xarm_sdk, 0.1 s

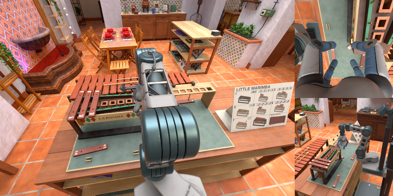R 431 102 271, 1 1 -100, 70 -71 0, 68, tips 0 -44 158, 44 0 157, 0 43 157, -43 0 157. Base. Head -8 43. Camera 22 151 723, 73 -10 -68, -14 -99 0
arm.set_servo_cartesian([430.9, 102.2, 271.1, -180.0, -0.5, 44.6])
arm.set_gripper_position(360)
arm.move_thumb(0.0, -43.7, 157.5)
arm.move_index(43.6, 0.0, 157.3)
arm.move_middle(0.0, 43.3, 157.4)
arm.move_ring(-43.1, 0.0, 157.3)
base.move(0.0, 0.0, 0.0)
head.move(-7.9, 42.9)

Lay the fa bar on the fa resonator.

arm.set_servo_cartesian([406.9, 52.6, 269.0, -179.8, 0.1, 44.5])
arm.set_gripper_position(363)
arm.move_thumb(0.0, -44.2, 157.5)
arm.move_index(43.7, 0.0, 157.2)
arm.move_middle(0.0, 43.2, 157.2)
arm.move_ring(-43.2, 0.0, 157.2)
base.move(0.1, 0.0, 0.0)
